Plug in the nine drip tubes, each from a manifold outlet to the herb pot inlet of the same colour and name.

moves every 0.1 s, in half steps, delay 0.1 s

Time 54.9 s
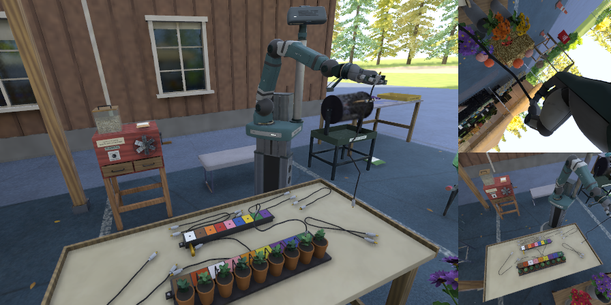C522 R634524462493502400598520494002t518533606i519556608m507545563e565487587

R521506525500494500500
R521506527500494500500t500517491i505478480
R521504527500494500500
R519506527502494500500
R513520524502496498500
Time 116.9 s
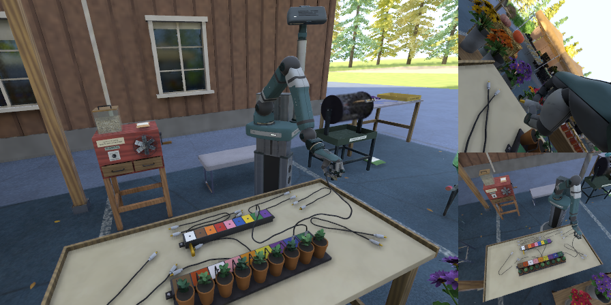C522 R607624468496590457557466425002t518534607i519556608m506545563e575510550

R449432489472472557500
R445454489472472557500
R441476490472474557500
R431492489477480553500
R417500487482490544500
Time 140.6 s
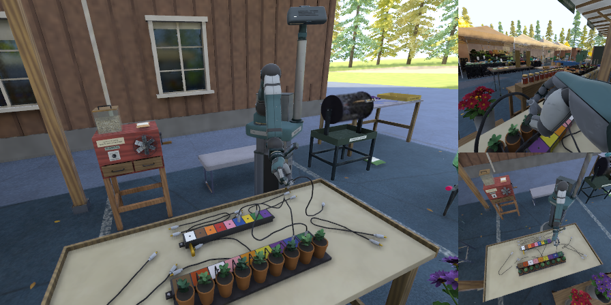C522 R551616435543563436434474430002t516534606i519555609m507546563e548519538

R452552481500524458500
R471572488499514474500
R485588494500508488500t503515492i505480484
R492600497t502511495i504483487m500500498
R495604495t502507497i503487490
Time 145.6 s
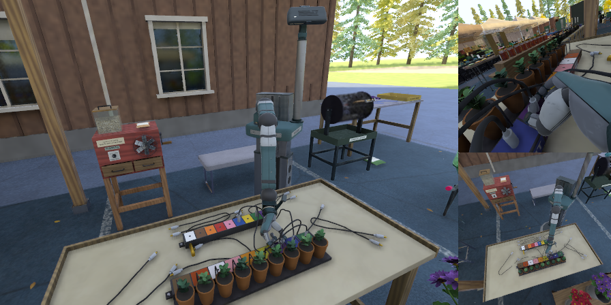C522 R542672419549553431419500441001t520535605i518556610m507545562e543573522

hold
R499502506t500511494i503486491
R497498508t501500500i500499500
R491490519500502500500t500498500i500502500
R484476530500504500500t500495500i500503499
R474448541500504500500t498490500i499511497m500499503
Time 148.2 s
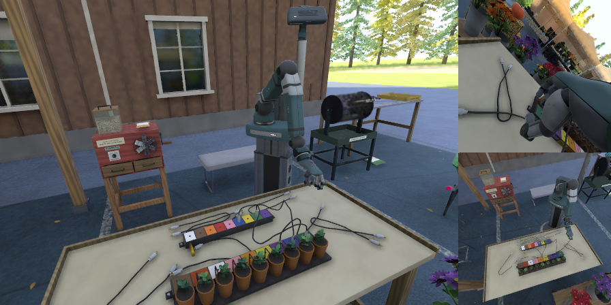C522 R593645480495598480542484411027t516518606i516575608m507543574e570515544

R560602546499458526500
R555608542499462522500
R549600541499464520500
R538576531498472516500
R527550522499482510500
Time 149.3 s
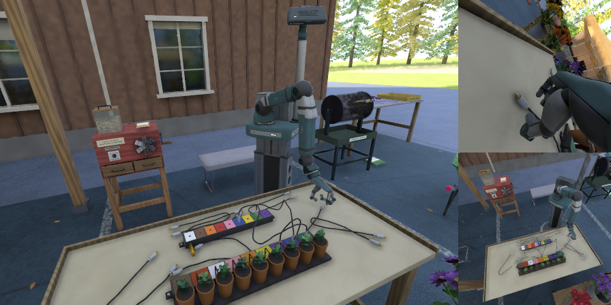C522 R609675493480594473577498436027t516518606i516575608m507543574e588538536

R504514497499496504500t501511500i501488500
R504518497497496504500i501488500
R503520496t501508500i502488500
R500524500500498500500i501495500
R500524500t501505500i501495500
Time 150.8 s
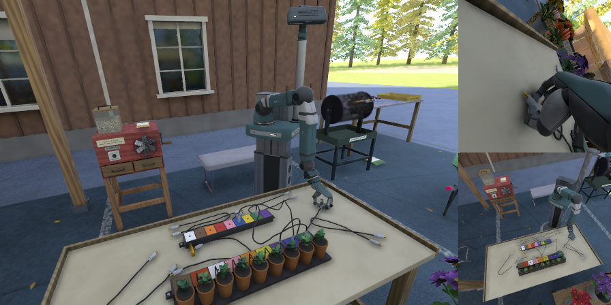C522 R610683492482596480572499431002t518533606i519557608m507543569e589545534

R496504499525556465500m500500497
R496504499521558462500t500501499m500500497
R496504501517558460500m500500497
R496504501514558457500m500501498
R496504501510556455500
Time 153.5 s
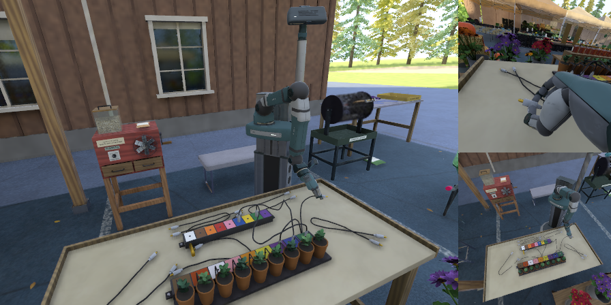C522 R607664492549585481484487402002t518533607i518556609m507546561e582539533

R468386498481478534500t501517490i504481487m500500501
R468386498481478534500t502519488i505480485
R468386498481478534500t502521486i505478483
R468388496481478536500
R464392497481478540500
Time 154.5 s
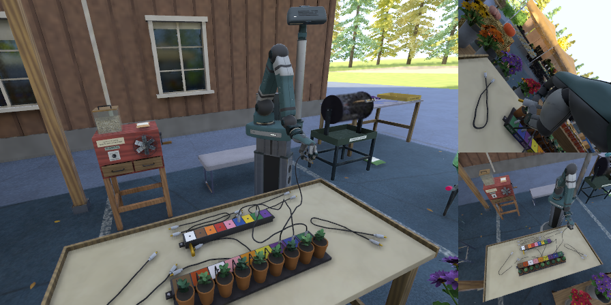C522 R586613490493589456547464420002t518534607i519556609m507546562e564495567

R448502495478472562500i503488492
R446504497478474562500t500509495m500500501
R444504497478476562500
R436506493480482558500
R427506490483490552500
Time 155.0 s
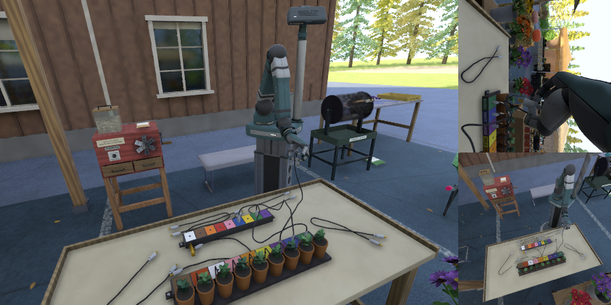C522 R571612488463566434579485440003t518533607i518556609m507546562e561495565

R413506488489502539500
R401504487495512522500
R397518486499520510500t500510494i503487492
R403534485499522504500t500512492i503485490
R421564487500518500500t501515491i504483488
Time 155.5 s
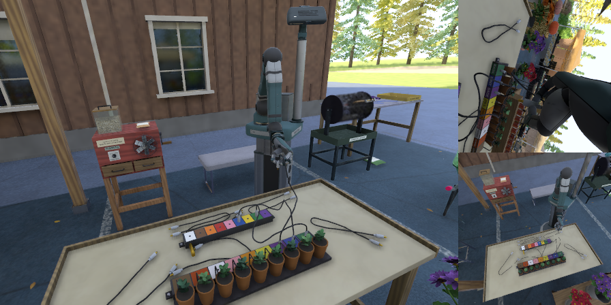C522 R548615484444550434577500436003t518533607i518556609m507546562e554499559

R441588490500514500500t501517490i504481487
R456606494500510500500t502519488i505479485
R464612495500508500500t502521486i505478483
R468616498500508500500
R470614496498506500500
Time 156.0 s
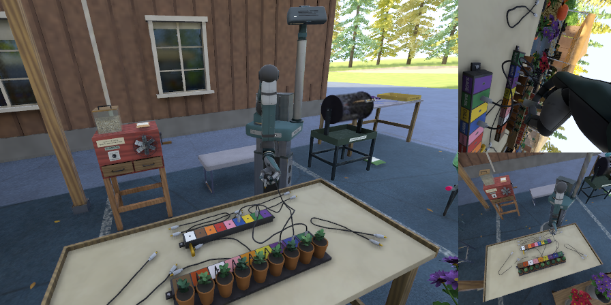C522 R534640482438550440569500428002t518533607i519556609m507546562e547518538

R479604489500504500500
R489592480500502500500
R500566468
R510540459500496500500
R515518464
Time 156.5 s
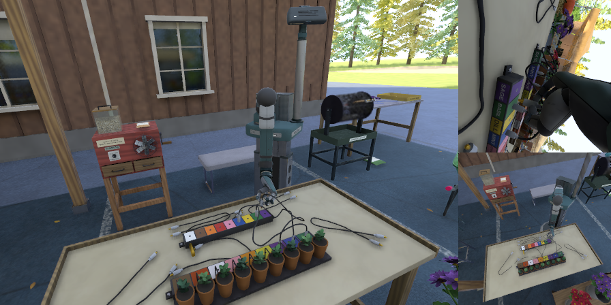C522 R531663477436550441568500426002t518534607i519556609m507546562e543544526

R513508476
R508502487t502518488i505480485
R503500492500500500500t501514491i504483488m500500499
R502498498t500510494i503487492
R502498500500500500500t500509494
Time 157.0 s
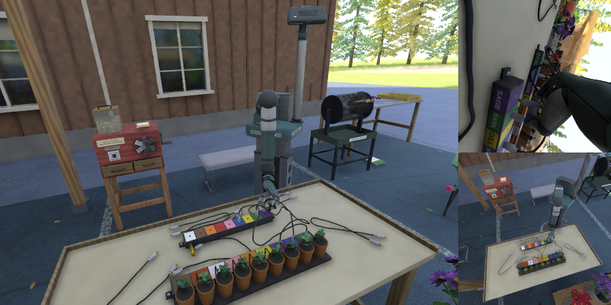C522 R533665472437550440569500428002t518534607i518556609m507546562e544547525

hold
hold
R504504503505502495500
R506508503507502493500
R506508503505502495500
R502506502
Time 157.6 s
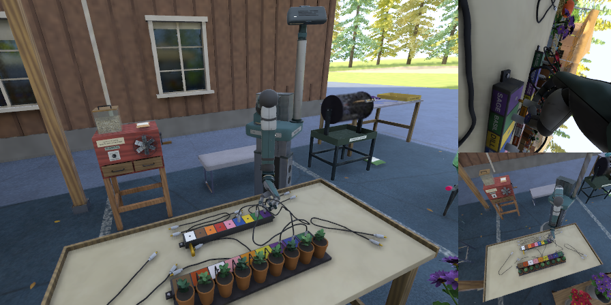C522 R533665472438553442568500427002t518533607i518556609m507546561e545546525

R500506500m500500501
R500508500
R499508506
R499506510
R497508506t501511494i503486491
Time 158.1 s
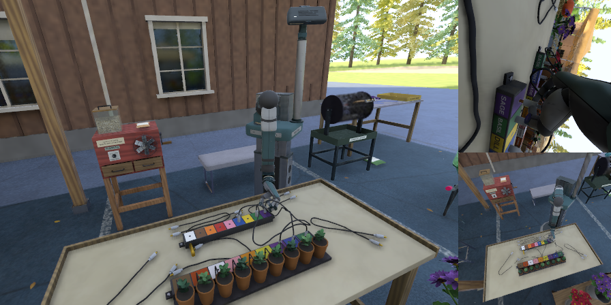C522 R534667473439554443568500427002t518533607i518556609m507546562e545547525

R498508502t501513492i504483489
R498508502t501515491i504482487
R500504502502500500500t502518489i505480485
Rt502519488i505478484
Rt502520487i505478483
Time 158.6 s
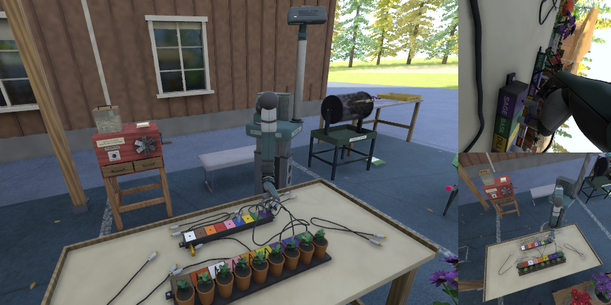C522 R534668473439554443568500427002t518534607i518556609m507546562e545548525

R497504504
R497508504
R495514505
R495518507
R497522508
R499522508t502519488i506477481
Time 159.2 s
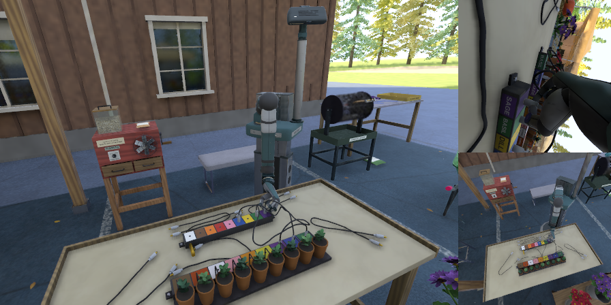C522 R533670473438554443568500427002t518534606i518556609m507546562e545549524

R498526512
R498528512t504519488i506477483
hold
R497508508
R497496504
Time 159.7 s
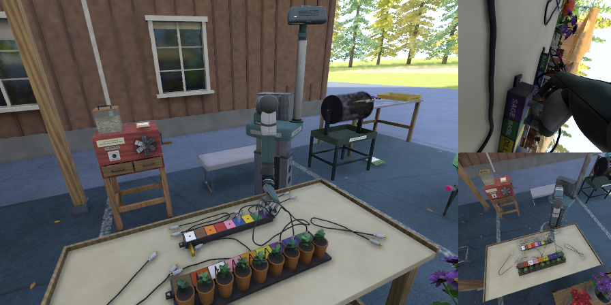C522 R533672474438554443568499426002t515535606i518558610m507546562e544552524

R497494504502500500500
hold
hold
hold
hold
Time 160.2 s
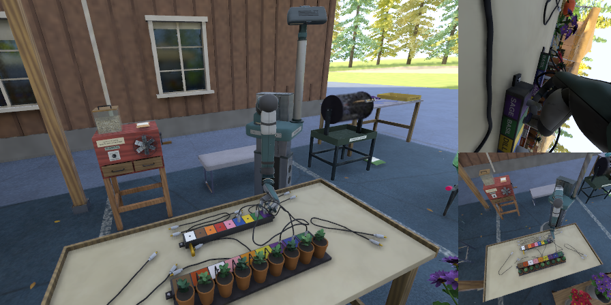C522 R533671474438554443568500426002t517535606i518557610m507546562e544551524

Rt501510494i503487492
Rt500499500i500499500
R499500504t500498500i500502500
Rt500495502i500504500
Rt499489500i499511498m500499503
Rt498484500i498520496m500498507
Rt499489500m500498507
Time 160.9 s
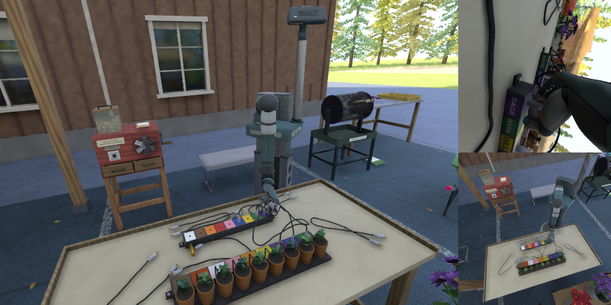C522 R533671474438555443568500426010t517530607i518563610m507545563e544551524

Rt500494500i499508499m500499507
Ri500499500m500500505
Ri500497501m500500504
R505494505
R514486514500498500500
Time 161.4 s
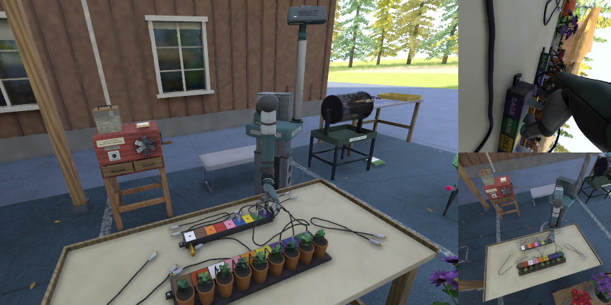C522 R533671474438555443568500426027t516518606i516576607m507543573e544551524

R525466526500496500500
R532440535500494498500
R525416538503498494500
R507400535508506487500
R488398527513516476500
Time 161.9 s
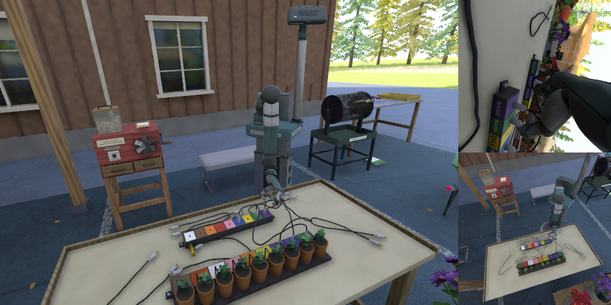C522 R539659481441556442570499429027t516518606i516576608m507543574e548538527

R473404519519526466500
R468418512521534460500
R469430506524538459500
R475442503524538459500
R478450501523538461500
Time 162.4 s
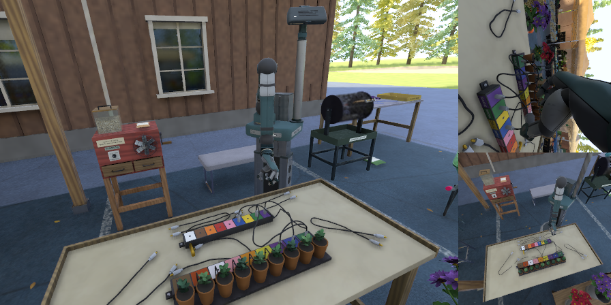C522 R534638486451580466550494414027t516518606i516576608m507543574e545509547

R482460502518534468500
R486472502513524478500
R492484501508514487500
hold
hold
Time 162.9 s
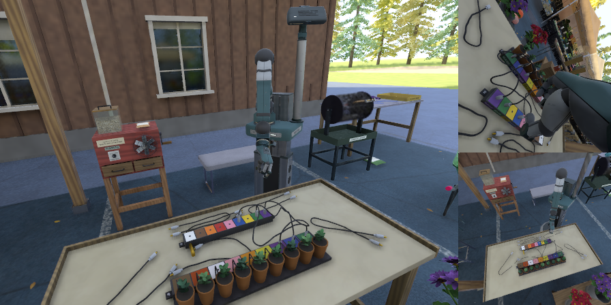C522 R531629488467594489525498403027t516518606i516576608m507543574e544499558

R500500500500500500500
hold
hold
hold
hold
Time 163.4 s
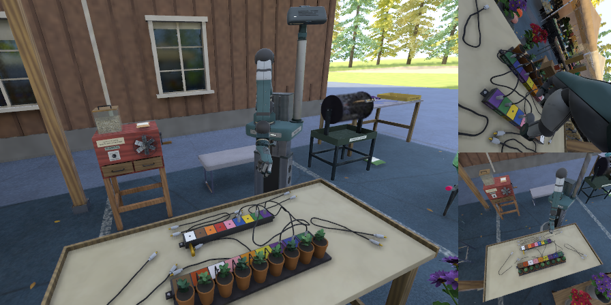C522 R531629488467594490525498403027t516518606i516576608m507543574e544499558

hold
R483508494500502502500
R461518487500506502500
R432530477499510504500
R409540470497512508500
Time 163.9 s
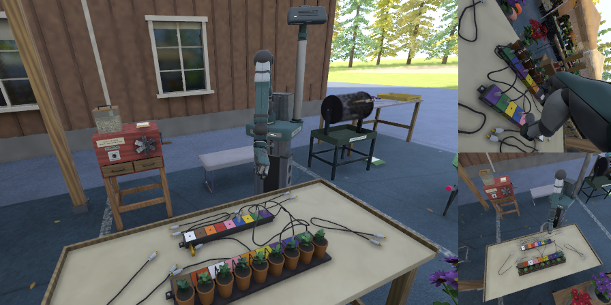C522 R526631486466594491522498402027t516518606i516576608m507543574e542501556

R392548463497512510500
R384552462499512510500
R380552462499512510500
R380552462499512510500
R380552462499510510500
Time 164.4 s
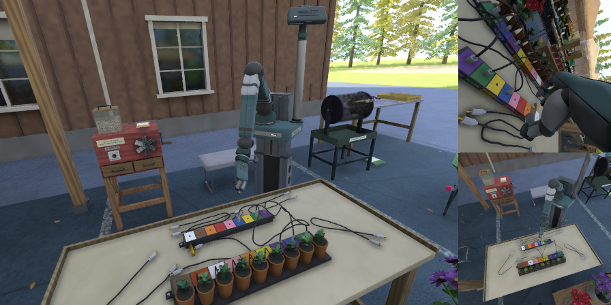C522 R498644476459591493512498401027t516518606i516576608m507543574e529514546

R382552462499508510500
R382552462499508510500
R382552462499508510500
R380552462499506510500
R382552462499506510500
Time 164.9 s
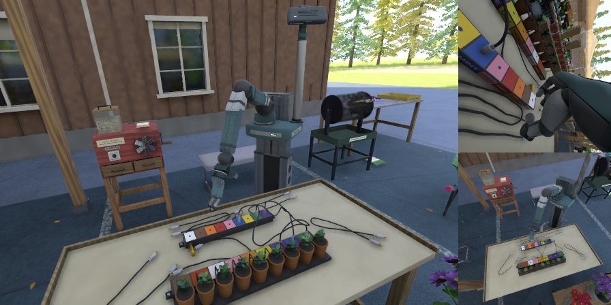C522 R467657466451587497504498400027t516518606i516576608m507543574e514534539

R382552460499504510500
R384552460501504510500
R388550463501502510500
R396546464499502510500
R421536473499502508500
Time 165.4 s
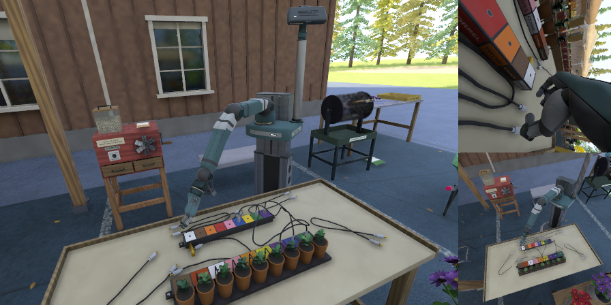C522 R437671456444583500500500400027t516518606i516576608m507543574e503562538

R448524483499500506500
R475510491
hold
hold
hold
R504506501496504497500t501512500i501488500
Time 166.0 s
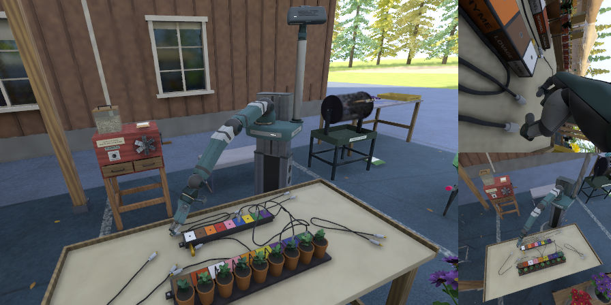C522 R427675453441581500500499400027t516518606i516576608m507543574e500582540

R508514501495506493500
R510518501495506493500i501488500
R506520499497504496500i501492500
R504524499
R502526500t501504500i501495500
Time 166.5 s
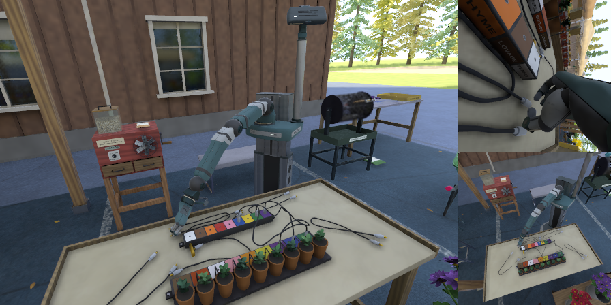C522 R429678453445583499496496400008t517530607i518563608m507543574e501585540

R500518500i500499500
R500510500t500499499i500496499
R500506500t500499498i501494497m500500497
Rt500500498
R500504502t501504499i501494498m500500497
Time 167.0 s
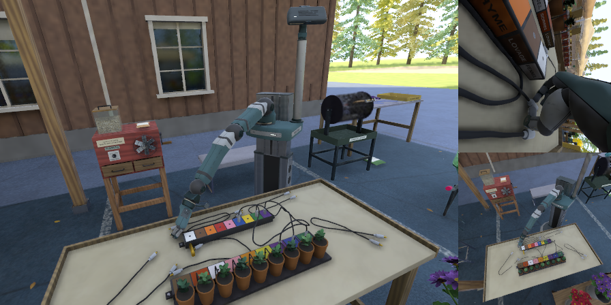C522 R429682453445583499496496400005t517531606i518558608m507543573e502590541

Rt501503499i501496499m500500497
Rt501501500m500500497
Rm500500497
Rt501501499i501495497m500500497
Rt501502499i501494497m500500497
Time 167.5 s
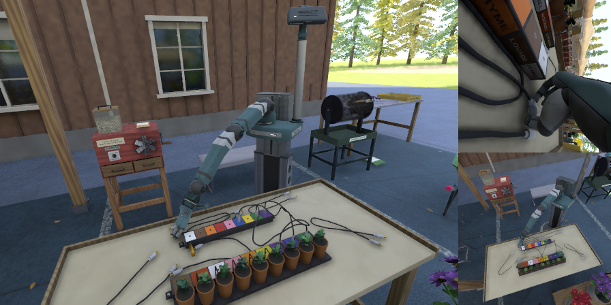C522 R429682453445583499496496400003t517532605i519557608m507543568e502590541

Rt501505498i501492495m500500497
Rt501506498i501491495m500501499
R500502500t501506497i501490494m500501501
R498496500t501507497i502489494
R500484500t501507496i502488493
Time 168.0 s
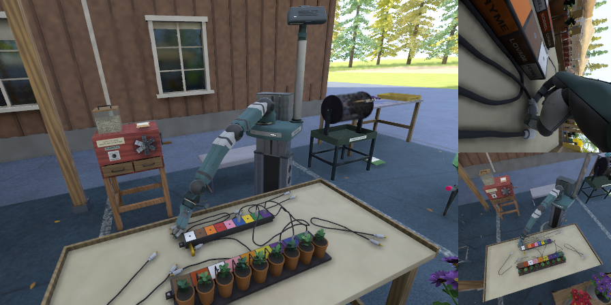C522 R429682453445583499496496400003t518533606i518558608m507544566e502590541

R502464500499498504500t501508496
R506444503499494510500t500508495i503488492
R515426506500488516500t500507496i503489493m500500498
R523410507499484524500t500508495i503488492
R531396508497478536500m500500497
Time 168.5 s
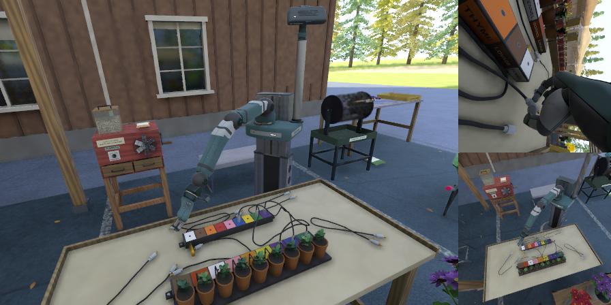C522 R431669453438578495502495400003t519533607i522557608m507544565e501573539

R539390513498474544500t500510493i498487491
R542388516499472552500t502512493i496487491
R544386516499472556500t503512492i496486490
R544386516498476558500t503515491i501482489m500500501
R540384515499480556500t501511495i502489495
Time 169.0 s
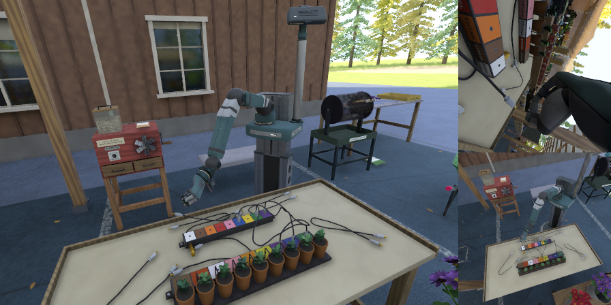C522 R441639456414545476527500404000t519539603i520550604m507544563e506544540

R535380513498484548500t501511495i502488495
R529374512499488540500t499502503i499502503m499499511
R521368511498492528500t499503502
R513394508500496516500t499504501
R503448504t500502499i500498499
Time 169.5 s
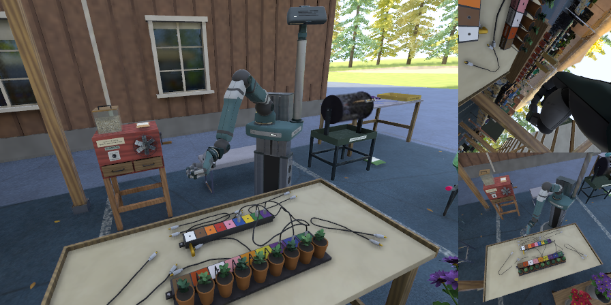C522 R449605458407512465536509407000t517539607i519551608m506543573e514523546

R498490502500500502500m500500497
R496502499
hold
Rm500500497
R502500502499500496500t500501499i500500499m500500498
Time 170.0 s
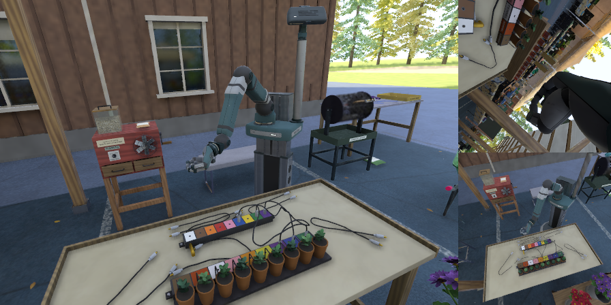C522 R450601459407511465536510407000t517539607i519551607m506543571e516518549

R507504505497502490500t500494501i499508501m500500501
R514506514495504477500t499486500i498520501
R523510521491506462500t498480500i497522500
R531514528487510448500t499484500i498518500m500500502
R534516531486514442500m500501503
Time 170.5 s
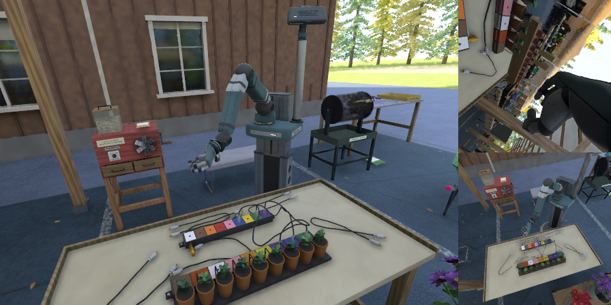C522 R453604462410528467534498406018t516524607i517570608m506543571e517516550

R536518533486516440500
R536518535486518440500
R534520535486522440500
R534520535488524440500
R532520533488526442500
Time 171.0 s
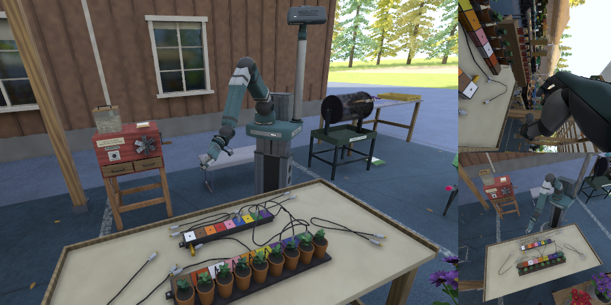C522 R463610472432568474509473404027t516518607i516576608m506544574e521508556

R532520533488528442500
R532522535488530442500
R534522535487532444500
R532522535489534446500
R532524535491536446500
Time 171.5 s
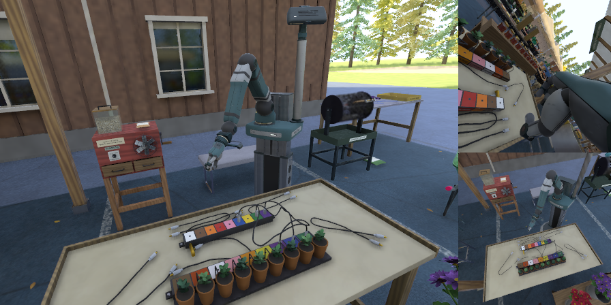C522 R474617481467592478468468411027t516518607i516576608m506544574e523504560

R532524535491538446500
R532526535491540448500
R531526536491540450500
R532524535492540455500
R528522530495536461500
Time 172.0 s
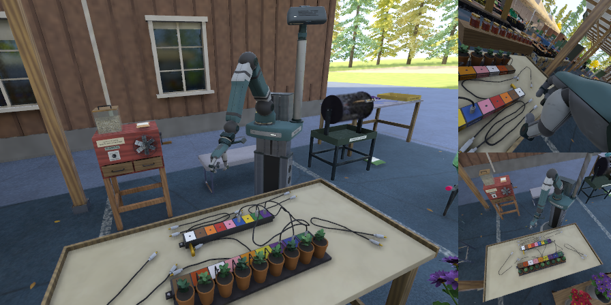C522 R483624490504597475428485432027t516518607i516576608m506544574e523502562

R519516521496526471500
R512510514498516484500
R505504507499508492500
hold
hold
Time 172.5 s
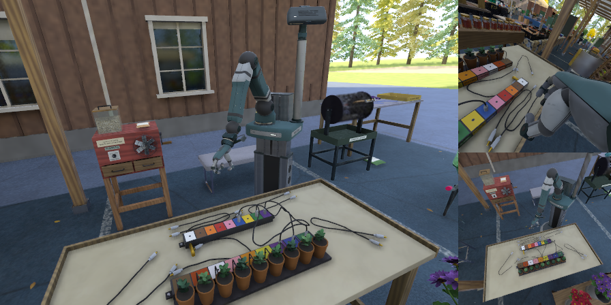C522 R488627493517594470416498446027t516518607i516576608m506544574e524502563

hold
B504500493
B513500480
B525499463
R494504495 B535498448
R494504498 B542498437
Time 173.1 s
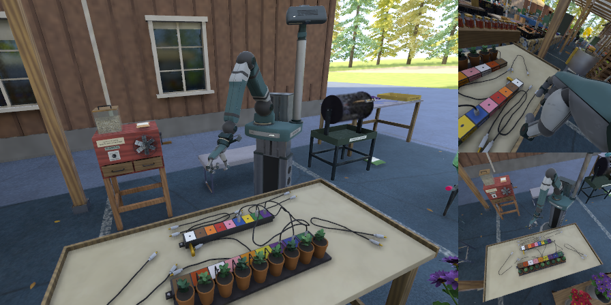C522 R479626494515594469413498450027t516518607i516576608m506544574e518502561

B546497432
B547497429
R498500500 B546497431
B541498439
B534498449
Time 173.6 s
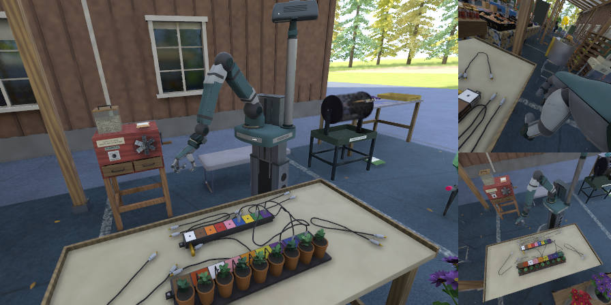C522 R435627499508594466404498473027t516518607i516576608m506544574e490502555

B525499462
B514499479
R504498501 B507500498
B511500514
R502498499 B522500530
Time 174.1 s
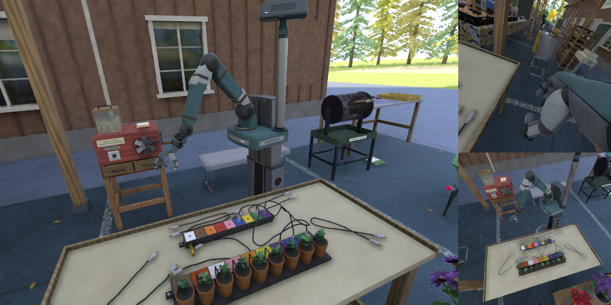C522 R415627505504594466401498484027t516518607i516576608m506544574e476502555

R495504495 B535501546
R494504493 B545502560
R501500496502498500500 B552503569
B556503573
B558504575
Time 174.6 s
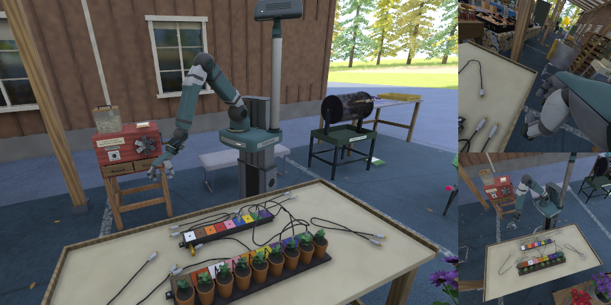C522 R417626475510594467406498467027t516518607i516576608m506544574e468502534

B557504574
B552503569
B545503558
B535502546
B524501531
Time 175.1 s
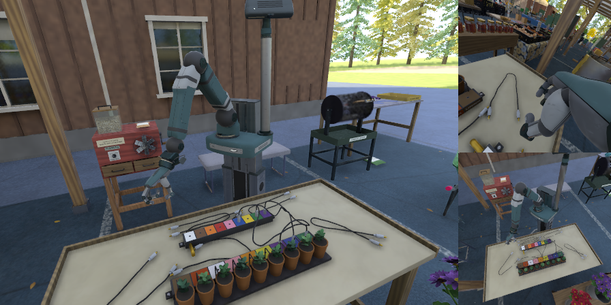C522 R428627432518594471417498444027t516518607i516576608m506544574e463502503

R499498504 B511501513
R499498506498502500500 B501501508
B494500514
B490500529
R504500499 B487500542
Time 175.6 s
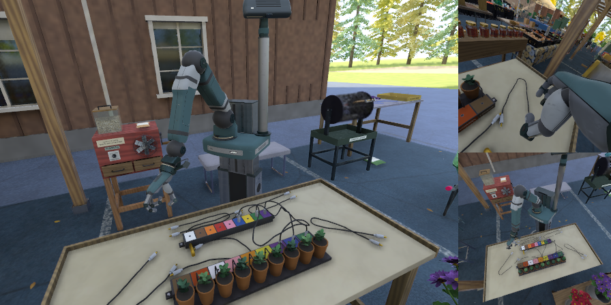C522 R434627423520594472421498439027t516518607i516576608m506544574e464502496

B483500553
B480499564
R501498503 B477499572
R502498501500498500500 B475499577
B474499579
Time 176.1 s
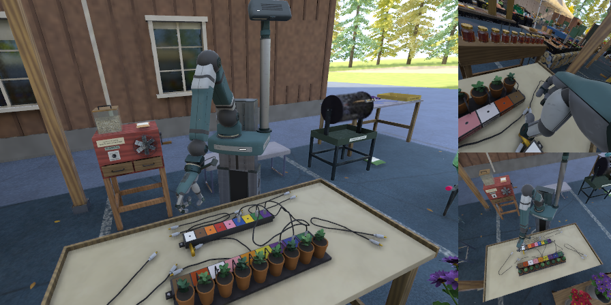C522 R465627422525594476434498425027t516518607i516576608m506544574e481502499

R500500500 B475498581
R500500500500500500500 B475498580
B476498575
B478499567
B482499558
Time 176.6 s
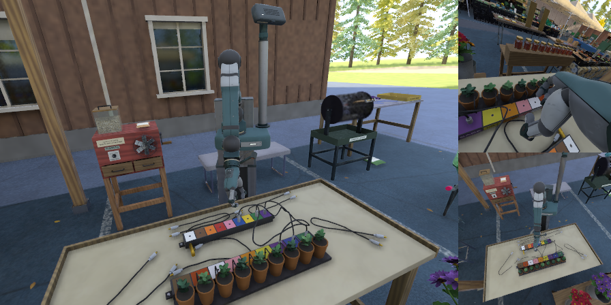C522 R508627430530594484458498409027t516518607i516576608m506544574e501502509

R499500499 B485499547
R499502499 B489499535
B493500521
R497500500
R497500497
